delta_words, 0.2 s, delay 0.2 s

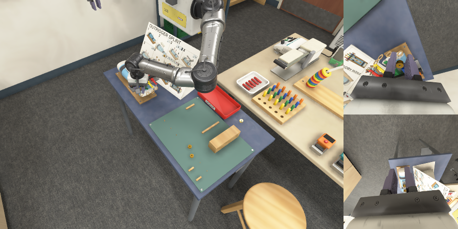R -446 586 1228, 0 100 0, 77 0 64, 20. L -169 785 748, 0 100 0, -100 0 8, 23. Base. Camera 927, 0 80 60, 100 1 0

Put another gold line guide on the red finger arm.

R right 0 L right 6 up 20 near 7 cw 2 open 7 B500500500
